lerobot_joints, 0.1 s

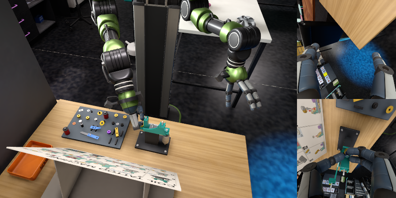R joints -26 8 86 7 -45 -167, 543 55 970, 3 31 -95, -96 -26 -11, 7, tips 0 -13 129, 12 9 129, -12 13 131. L joints 29 -16 118 0 -97 0, 413 404 1009, 61 33 -72, -63 -34 -69, 126, tips 0 75 145, 12 -74 147, -12 -74 147. Torso joints 816. Base. Camera 952 165 1533, -68 -13 -72, -20 98 1
{"right_j1.pos": -25.9, "right_j2.pos": 7.5, "right_j3.pos": 86.1, "right_j4.pos": 6.9, "right_j5.pos": -45.1, "right_j6.pos": -167.0, "right_grip.pos": 6, "right_thumb_x.pos": 0.0, "right_thumb_y.pos": -12.9, "right_thumb_z.pos": 129.5, "right_index_x.pos": 11.5, "right_index_y.pos": 9.5, "right_index_z.pos": 129.3, "right_middle_x.pos": -11.5, "right_middle_y.pos": 13.2, "right_middle_z.pos": 131.4, "left_j1.pos": 28.8, "left_j2.pos": -16.3, "left_j3.pos": 117.9, "left_j4.pos": -0.1, "left_j5.pos": -97.4, "left_j6.pos": -0.2, "left_grip.pos": 100, "left_thumb_x.pos": 0.0, "left_thumb_y.pos": 75.2, "left_thumb_z.pos": 145.4, "left_index_x.pos": 11.5, "left_index_y.pos": -74.0, "left_index_z.pos": 146.6, "left_middle_x.pos": -11.5, "left_middle_y.pos": -74.0, "left_middle_z.pos": 146.5, "t1.pos": 815.9, "forward.pos": 0.0, "left.pos": 0.0, "turn_left.pos": 0.0}

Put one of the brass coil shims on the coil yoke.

{"right_j1.pos": -25.8, "right_j2.pos": 7.5, "right_j3.pos": 86.7, "right_j4.pos": 6.9, "right_j5.pos": -45.7, "right_j6.pos": -166.9, "right_grip.pos": 6, "right_thumb_x.pos": 0.0, "right_thumb_y.pos": -12.3, "right_thumb_z.pos": 129.5, "right_index_x.pos": 11.5, "right_index_y.pos": 11.7, "right_index_z.pos": 130.4, "right_middle_x.pos": -11.5, "right_middle_y.pos": 12.6, "right_middle_z.pos": 131.1, "left_j1.pos": 28.8, "left_j2.pos": -16.3, "left_j3.pos": 117.9, "left_j4.pos": -0.1, "left_j5.pos": -97.4, "left_j6.pos": -0.2, "left_grip.pos": 100, "left_thumb_x.pos": 0.0, "left_thumb_y.pos": 75.2, "left_thumb_z.pos": 145.4, "left_index_x.pos": 11.5, "left_index_y.pos": -74.1, "left_index_z.pos": 146.5, "left_middle_x.pos": -11.5, "left_middle_y.pos": -74.1, "left_middle_z.pos": 146.5, "t1.pos": 815.9, "forward.pos": -0.1, "left.pos": 0.0, "turn_left.pos": 0.0}
